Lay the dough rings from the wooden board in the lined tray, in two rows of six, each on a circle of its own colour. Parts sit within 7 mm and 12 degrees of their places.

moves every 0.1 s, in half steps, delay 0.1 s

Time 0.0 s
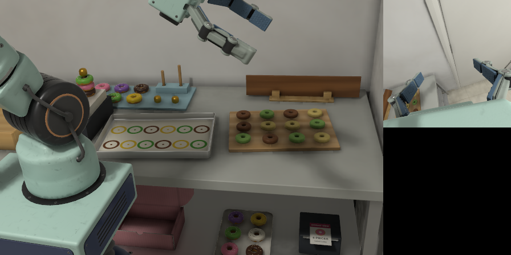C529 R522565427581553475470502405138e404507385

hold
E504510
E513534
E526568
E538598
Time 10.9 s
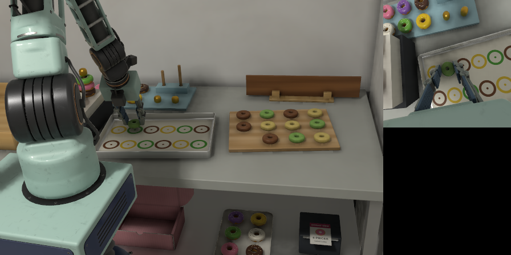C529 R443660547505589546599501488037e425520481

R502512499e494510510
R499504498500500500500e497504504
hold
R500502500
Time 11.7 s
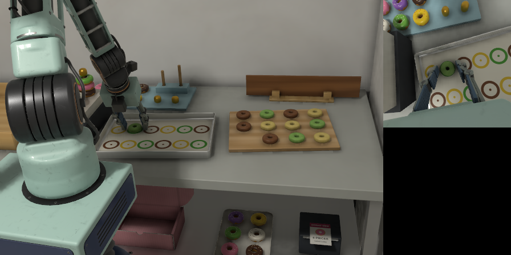C529 R443663547505588547599500488052e424521483

hold
R500486500
R503470501
R519454497
R541446492
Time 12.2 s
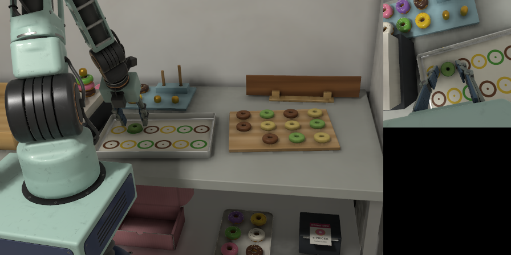C529 R445657547506588547599500488052e427517478

R573454489
R598470485
R609486484501500502500
R609494484
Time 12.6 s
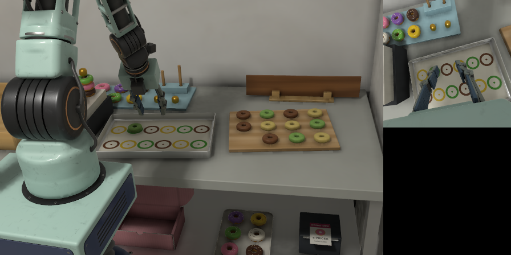C529 R464649545506588547599500488052e448512470

R604500484501502502500
R603502485
R595502484502504499500
R595500487
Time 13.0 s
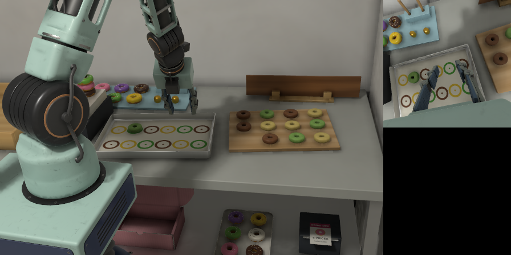C529 R486650541506588547599500487052e472515460

R593498488503502501500
R605496486503504501500
R611498483504504500500
R612500485
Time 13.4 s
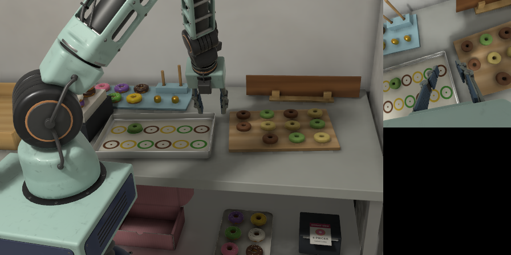C529 R507649539507587548599500485052e496526443

R611502483e581578417
R606506483502502499500e576590420
R600510484e561588435
R579516488e547588448
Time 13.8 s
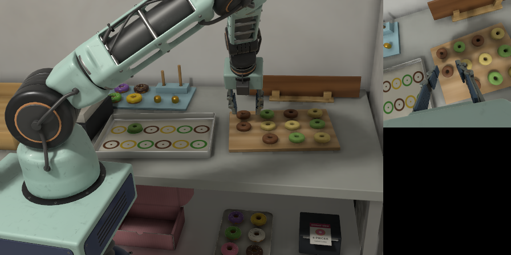C529 R530650535508587549599500484052e512545426

R560520494e545604447
R540520495502502499500e532592458
R523516497e518562477
R509508500
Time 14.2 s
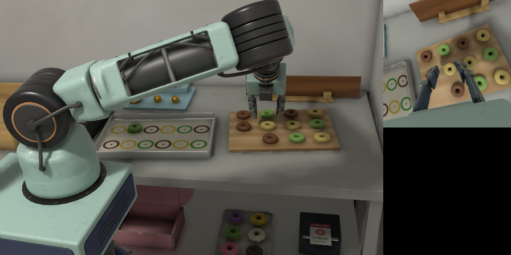C529 R540654534508587549599500484052e520564418

hold
hold
hold
hold
R498514501
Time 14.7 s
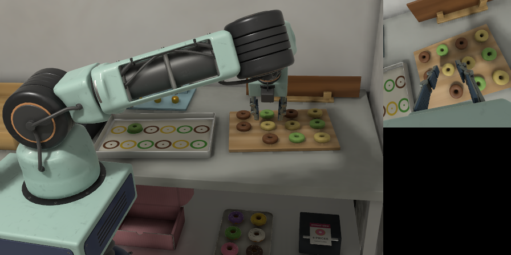C529 R540655534508587549599500483052e520564417

R496526502
R498528501
R500522500
R500512500
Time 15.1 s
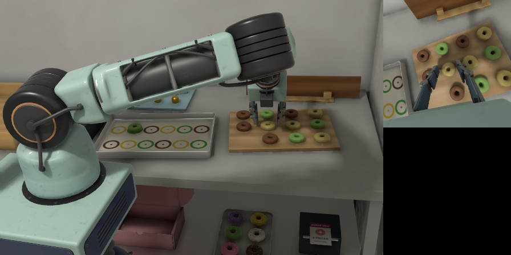C529 R540659534508587549599500484052e520566419

hold
hold
R499498498500500500485
hold
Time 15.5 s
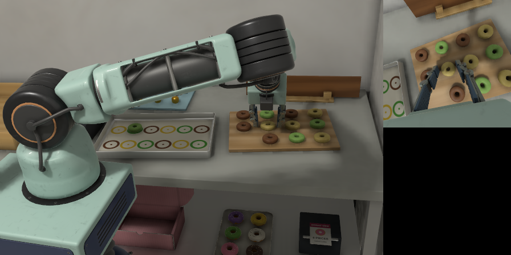C529 R540660534508587549599500484051e520566419

R500500500
hold
hold
hold
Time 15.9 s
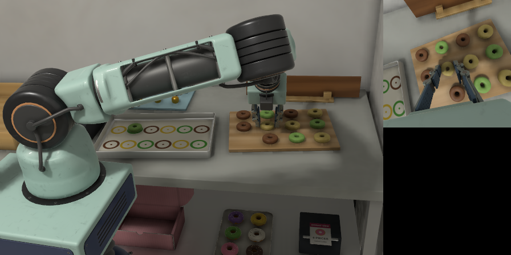C529 R540660534508587549599500483039e520566419

hold
hold
R500488500
R497472499
R477456499e494474488
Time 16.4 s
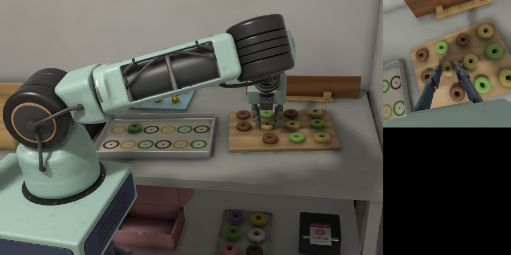C529 R540659534508587549599500483038e520564418

R449452497
R419462495
R398478495498498501500e482446505
R389492495498496501500e483456511
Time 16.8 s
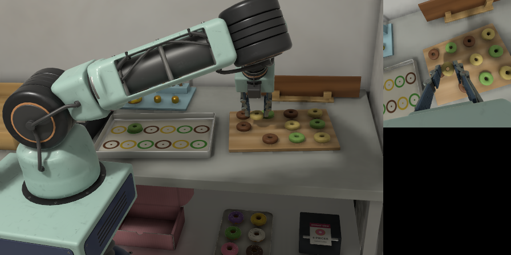C529 R527650533509587549599500483038e517554417

R386498494e484460517
R385500492498496501500e486466521
R384500493497494504500e487474527
R388500493496494502500e491482530
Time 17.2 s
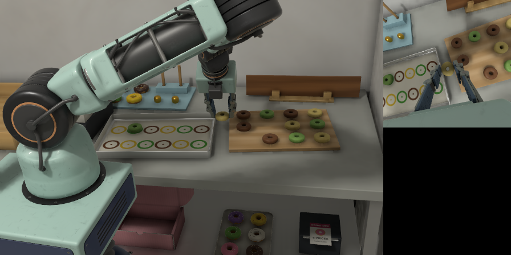C529 R502649531507587549599499486038e513546422

R385500492496494502500e491488539
R385500492496496502500e492492545
R385502492496496502500e493496551
R388502493498496501500e491502557
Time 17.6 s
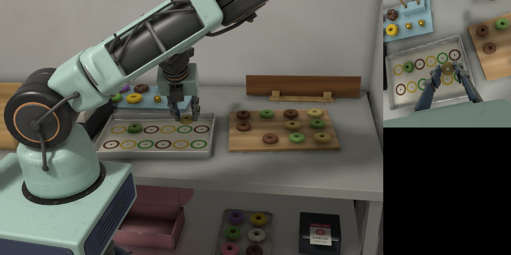C529 R477649529505588547599499489038e511544431

R388504493498496501500e491506565
R391508494496496502500e489512574
R400514494e486518577
R416522494498496501500e486524573
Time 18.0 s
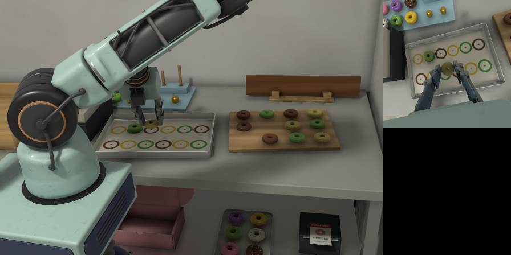C529 R454650528504589546600500492038e509546447

R436526495e489528562
R458524497
R477520499499498503500
R490512498
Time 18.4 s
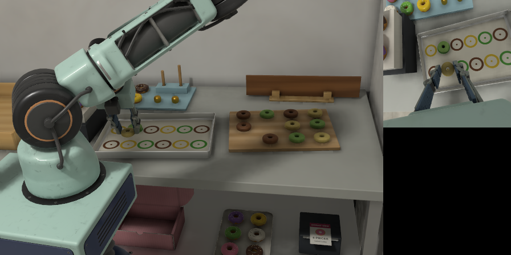C529 R441655527503589546600500494038e507551457

hold
hold
hold
R502514499
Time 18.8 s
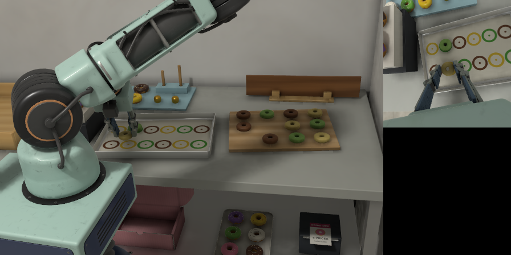C529 R441656527502589545600501494038e507552457

R504530500
R503532501
R500524500499500498514
R499514498
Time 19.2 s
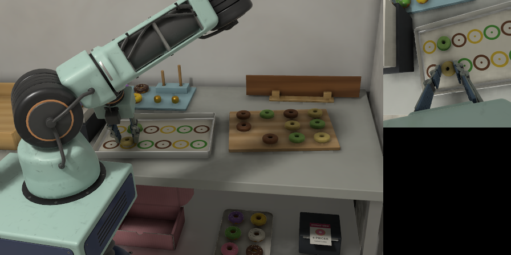C529 R441662527502589545600500494039e508556460

hold
hold
hold
hold
R501488502
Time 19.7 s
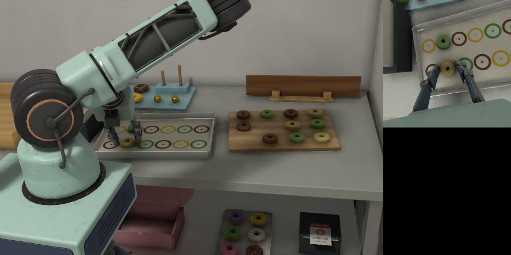C529 R441663527503589545600500494052e508557460

R503472501e501482484
R517454502500502500500
R539444505503506501500
R567452508503512501500e510454432
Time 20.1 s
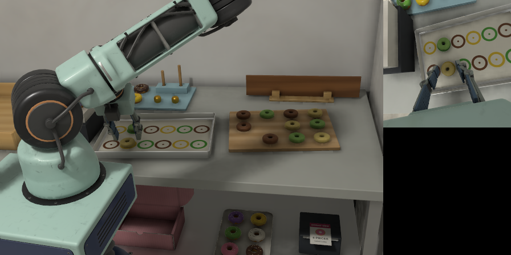C529 R444656527503589545600500493052e508549453

R592470508500518500500e512472433
R606484513500522500500e513484439
R610494513502524499500e511494447
R611500510502526499500e511500456
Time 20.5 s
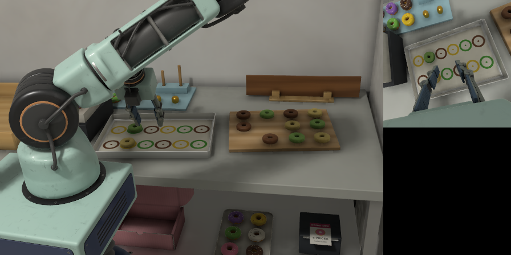C529 R464650529509589545598500479052e510545440

R609500511502526499500e510502463
R611500510501526497500e508504469
R611500510501526497500e508506476
R608500512502526499500e508508480
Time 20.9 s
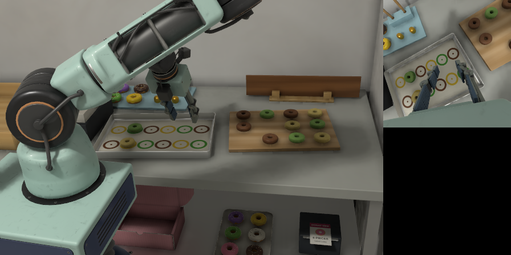C529 R488650531518588543592500461052e512546433

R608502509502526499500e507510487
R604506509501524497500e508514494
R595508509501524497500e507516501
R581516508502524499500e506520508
